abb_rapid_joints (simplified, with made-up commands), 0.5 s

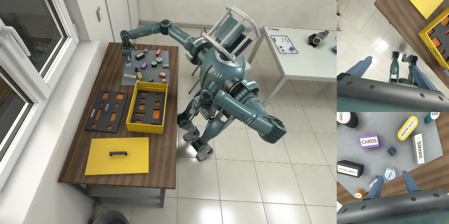R joints 107 79 -115 70 -83 84 -146, 417 -599 101, 0 1 -100, 70 71 1, 52. L joints 132 56 -99 115 -58 104 -119, 349 231 322, 0 0 -100, 0 -100 0, 110. Torso joints 349. Base. Camera 772 586 1107, -31 -48 -82, -87 49 4
T_ROB_R: MoveAbsJ [107.3,79.0,-114.6,69.9,-83.5,84.0,-145.7], v10, fine, tool0;
T_ROB_R: g_MoveTo 51.9;
T_ROB_L: MoveAbsJ [131.8,56.1,-98.7,114.8,-57.7,103.7,-119.0], v10, fine, tool0;
T_ROB_L: g_MoveTo 110.0;
Set_torso [349.2];
Set_base [0.0,0.0,0.0];

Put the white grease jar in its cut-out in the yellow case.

T_ROB_R: MoveAbsJ [103.2,76.2,-118.1,63.1,-79.8,77.8,-148.0], v100, fine, tool0;
T_ROB_L: MoveAbsJ [133.3,55.9,-100.4,114.7,-57.2,103.1,-119.5], v20, fine, tool0;
Set_base [-0.2,-0.1,0.0];
